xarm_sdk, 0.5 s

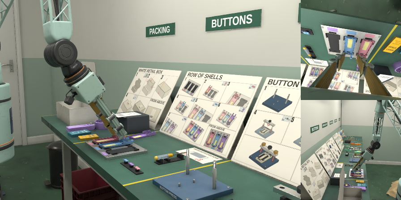R 442 -544 866, 57 1 -82, -2 100 0, 53. Camera -5 -1573 1142, 49 86 -15, 87 -50 0
arm.set_servo_cartesian([442.2, -544.4, 865.9, -179.9, 34.6, -178.5])
arm.set_gripper_position(255)

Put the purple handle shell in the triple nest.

arm.set_servo_cartesian([541.3, -481.2, 865.5, -179.9, 33.6, -171.8])
